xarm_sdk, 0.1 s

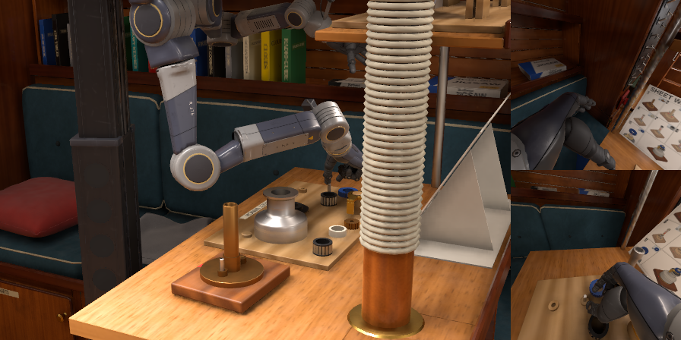R 431 23 923, -30 38 -88, 79 62 -1, 9, tips 15 30 124, 15 64 126, 6 44 74, -10 40 66, -21 39 59. L 524 251 1154, 41 -58 -71, -82 -57 0, 96, tips 15 12 123, 21 -106 124, 4 -106 125, -13 -107 122, -28 -104 102. Base. Camera 376 -1602 1440, -8 95 -29, 100 8 -1
right.set_servo_cartesian([430.7, 23.3, 923.0, -179.6, -28.9, 128.0])
right.set_gripper_position(81)
right.move_thumb(15.5, 29.7, 124.3)
right.move_index(15.5, 63.8, 125.8)
right.move_middle(6.3, 43.8, 74.4)
right.move_ring(-9.6, 40.3, 65.9)
right.move_little(-21.2, 38.7, 59.3)
left.set_servo_cartesian([524.4, 250.8, 1154.4, -179.8, -45.2, -55.3])
left.set_gripper_position(850)
left.move_thumb(15.0, 12.0, 123.1)
left.move_index(21.1, -105.6, 124.2)
left.move_middle(4.0, -106.2, 125.3)
left.move_ring(-12.5, -106.9, 121.5)
left.move_little(-28.1, -104.4, 102.2)
base.move(0.0, 0.0, 0.0)

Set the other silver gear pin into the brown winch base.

right.set_servo_cartesian([427.6, 29.2, 911.5, -179.9, -29.3, 128.1])
right.set_gripper_position(82)
right.move_thumb(15.6, 29.5, 124.4)
right.move_index(15.3, 63.4, 125.8)
right.move_middle(6.3, 43.7, 74.5)
right.move_ring(-9.7, 40.3, 66.0)
right.move_little(-21.1, 38.8, 58.9)
left.set_servo_cartesian([524.4, 250.7, 1154.4, -179.7, -45.1, -55.4])
